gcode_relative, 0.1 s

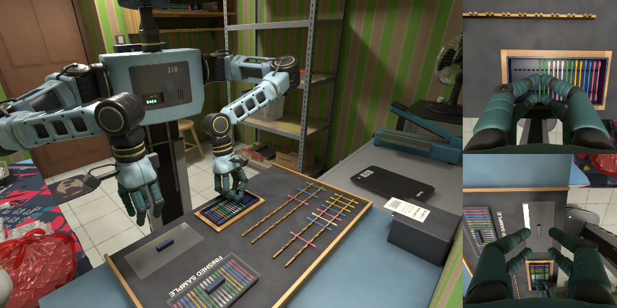R 490 -191 145, 0 0 -100, -98 -21 0, 26, tips 19 -21 131, 19 21 131, -19 21 131, -19 -21 131. L 422 79 43, 28 6 -96, 22 -98 0, 0, tips 19 8 131, 19 -6 130, -19 -9 131, -19 9 131. Base. Camera 986 -249 492, -78 45 -43, 51 86 -4

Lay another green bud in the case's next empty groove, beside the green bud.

T1 G91 G1 X0.0 Y0.0 Z0.0 A0.0 B0.0 C0.0 S26.3
T2 G91 G1 X0.1 Y0.1 Z0.6 A0.0 B0.0 C0.0 S8.4
T2 M100 (thumb) 0.0 1.0 0.5
T2 M100 (index) 0.0 -1.6 0.5
T2 M100 (middle) 0.0 -1.8 0.5
T2 M100 (ring) 0.0 1.6 0.5
